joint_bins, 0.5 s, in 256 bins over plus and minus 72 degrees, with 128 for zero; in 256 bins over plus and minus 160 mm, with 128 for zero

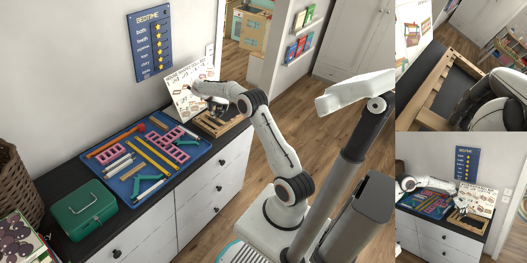R joints 17 48 68 -65 79 76, 693 -342 60, -6 -2 -100, -14 -99 2, 3, tips 20 54 177, 34 76 178, 9 81 178, -15 60 80, -31 60 73. Torso joints 571. Base. Camera -69 717 1086, 48 -57 -67, -75 -66 2

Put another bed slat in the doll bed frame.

129 125 135 130 120 136 0 128 128 128 128 128 128 128 128 128 128 128 128 128 128 128 128 128 128 128
